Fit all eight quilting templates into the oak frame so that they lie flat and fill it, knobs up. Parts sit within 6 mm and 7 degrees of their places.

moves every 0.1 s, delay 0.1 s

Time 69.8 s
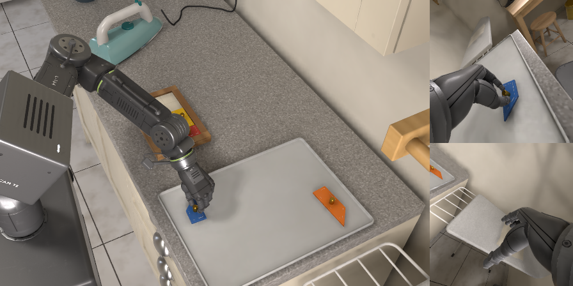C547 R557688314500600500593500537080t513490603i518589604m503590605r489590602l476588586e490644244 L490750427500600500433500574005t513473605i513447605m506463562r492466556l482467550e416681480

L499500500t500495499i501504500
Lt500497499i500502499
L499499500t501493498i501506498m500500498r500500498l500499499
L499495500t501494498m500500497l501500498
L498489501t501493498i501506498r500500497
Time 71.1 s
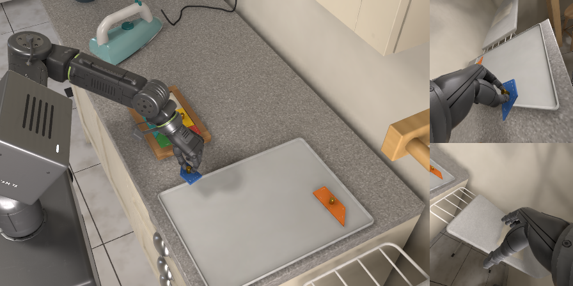C547 R557688314500600500593500537080t513490603i518589604m503590605r489590602l476588586e490644244 L484735451500600499408500538001t512470604i513449605m506463556r492466551l482467546e391676476

L483500570501463500500e471502487
L483500570501463500500e477503490
L483500571501463500500e483501492
L483500570501463500500e488501494
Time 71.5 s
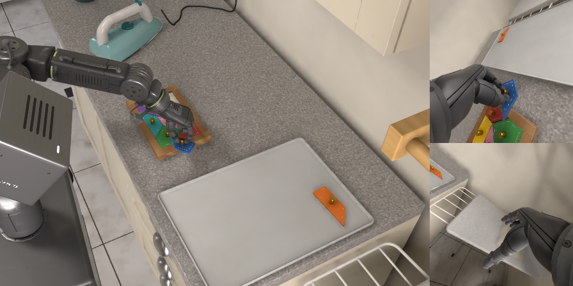C547 R557688314500600500593500537080t513490603i518589604m503590605r489590602l476588586e490644245 L479735474500600499400500497001t512470604i513449605m506463556r492465550l482466545e382677473

L483500571501463500500e494501497
L483501570501463500500
L483506570501464501500
L484510567501465501500
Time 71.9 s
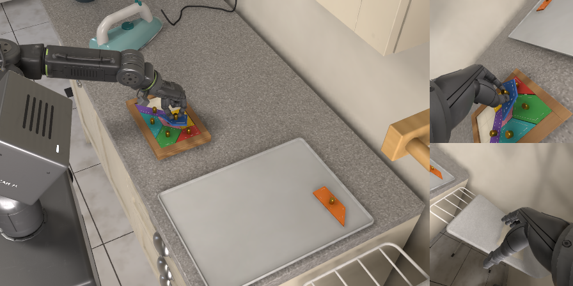C547 R557688314500600500593500537080t513490603i518589604m503590605r489590602l476588586e490644245 L474735498500600499410500457001t512470604i513449605m506463556r492465550l482466545e381677472

L486511556501471500500
L489510541501478500500
L494506523501487500500
L497503511
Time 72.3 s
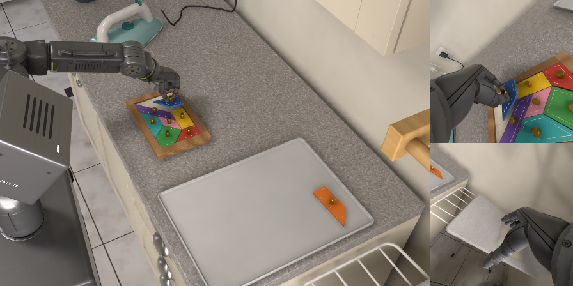C547 R557688314500600500593500537080t513490603i518589604m503590605r489590602l476588586e490644245 L470739515500600499428500431001t512470604i513449605m506463556r492465550l482466545e384677474

hold
hold
L499500499501500500500
hold
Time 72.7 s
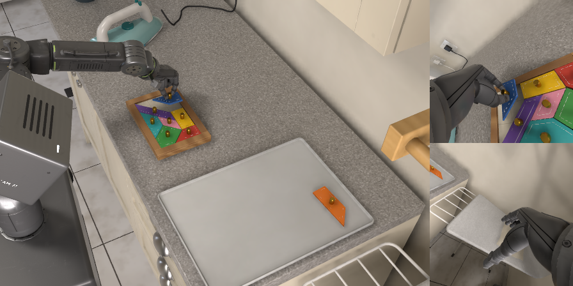C547 R557688314500600500593500537080t513490603i518589604m503590605r489590602l476588586e490644245 L469739517500600500430500428001t512470604i513449605m506463556r492465550l482466545e385677474

hold
hold
L498505499500498500500
L497511499501496499500
